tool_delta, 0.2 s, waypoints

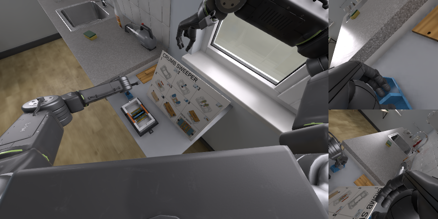R 77 271 410, 0 100 0, -71 0 71, 14, tips 13 26 104, 20 52 105, 5 53 105, -8 34 55, -18 33 50. L -251 622 461, 0 100 0, 60 0 -80, 20, tips 13 -23 105, 20 -56 105, 5 -55 106, -8 -34 55, -18 -33 50. Base. Head -5 62. Camera 651, 0 88 47, 100 0 0

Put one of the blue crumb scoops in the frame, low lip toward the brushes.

R500500500500500500501t500501500m499500500r500500499l500500500 L500500500500500500490t500494500i500504500m500506500r500500500l500500500 B500500500
